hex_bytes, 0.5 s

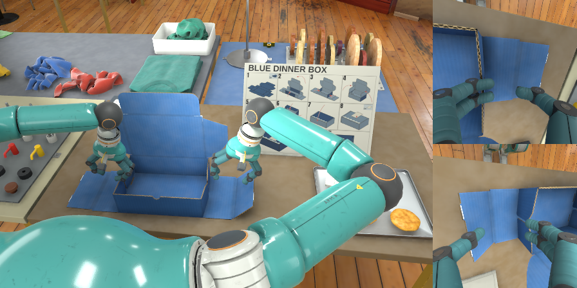R 7 703 671, -31 95 3, -95 -31 9, 66, tips 0 -42 141, 12 41 143, -12 41 142. L -354 735 722, -23 97 4, -97 -23 10, 32, tips 0 25 129, 12 -24 131, -12 -24 131. Base. Camera 805, -3 65 76, 100 5 0

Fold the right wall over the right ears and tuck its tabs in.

8CA5B18585A97FE7FC79F8008008008008008008008008007F4801801800800800B428008008008008008008008077F4800800800
